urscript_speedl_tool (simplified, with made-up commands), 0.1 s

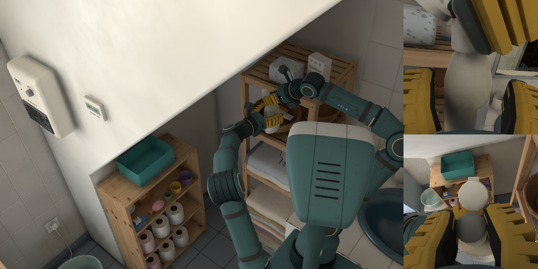R 176 940 1241, -62 59 51, 67 5 74, 26. L 182 1006 1234, 81 -2 58, 58 -2 -81, 63. Camera 2418, -6 66 75, 100 9 0

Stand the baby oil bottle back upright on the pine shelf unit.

right: speedl(in_tool([0.000, 0.000, 0.000, 0.00, 0.00, 0.00]), a=5)
right: rq_move(205)
left: speedl(in_tool([0.001, -0.001, -0.035, 0.00, 0.00, 0.00]), a=5)
left: rq_move(75)
